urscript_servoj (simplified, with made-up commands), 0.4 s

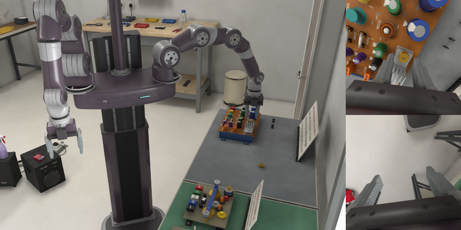R joints 16 15 32 121 0 12 -16, 320 -259 245, 0 0 -100, 0 100 0, 94. L joints 97 66 20 64 0 30 -118, 7 660 90, 0 0 -100, 37 93 0, 40. Torso joints 917. Base. Camera 1402 -136 938, -85 22 -47, 26 97 -1
right: servoj([0.2722, 0.2606, 0.5631, 2.1140, 0.0028, 0.2051, -0.2752])
right: rq_move(0)
left: servoj([1.6846, 1.1502, 0.3537, 1.1095, 0.0044, 0.5264, -2.0638])
left: rq_move(145)
set_torso([0.917])
set_base([0.000, 0.000, 0.0000])

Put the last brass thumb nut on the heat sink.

right: servoj([0.2717, 0.2608, 0.5628, 2.1137, 0.0026, 0.2056, -0.2744])
left: servoj([1.6307, 0.9921, 0.3819, 1.2323, -0.0085, 0.5358, -1.8565])
